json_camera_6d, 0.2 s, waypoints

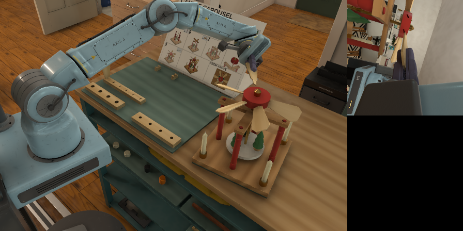R 235 -139 890, -8 69 -72, 50 -60 -62, 2. Base. Camera 710, 1 -76 -65
{"arm": {"position": [0.235, -0.139, 0.890], "rotation": [0.861, 0.410, 0.301, 0.503, -0.598, -0.625], "gripper": 0.002}, "base": [0.000, 0.000, 0.000]}

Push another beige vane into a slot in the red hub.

{"arm": {"position": [0.235, -0.137, 0.889], "rotation": [0.861, 0.409, 0.300, 0.502, -0.598, -0.625], "gripper": 0.001}, "base": [0.000, 0.000, 0.000]}
